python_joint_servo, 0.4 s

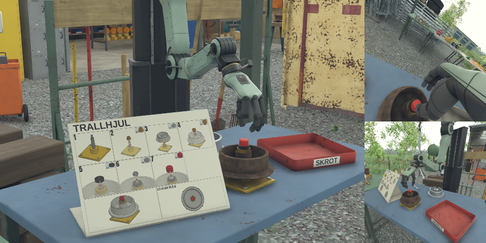R joints -9 6 109 2 -77 -3, 598 113 199, 1 1 -100, 98 21 1, 48, tips 20 23 148, 31 89 150, 8 90 149, -13 48 80. Torso joints 827. Base. Camera 2029 -529 614, -93 27 -25, 28 96 0
arm.servo_j([-0.164, 0.103, 1.894, 0.036, -1.345, -0.047])
arm.gripper.move(0.048)
arm.move_thumb(0.020, 0.023, 0.148)
arm.move_index(0.031, 0.089, 0.150)
arm.move_middle(0.008, 0.090, 0.149)
arm.move_ring(-0.013, 0.048, 0.080)
torso.move(0.827)
base.move(0.000, 0.000, 0.000)

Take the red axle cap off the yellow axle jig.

arm.servo_j([-0.145, 0.055, 1.834, 0.048, -1.241, -0.069])
base.move(0.000, 0.000, 0.001)
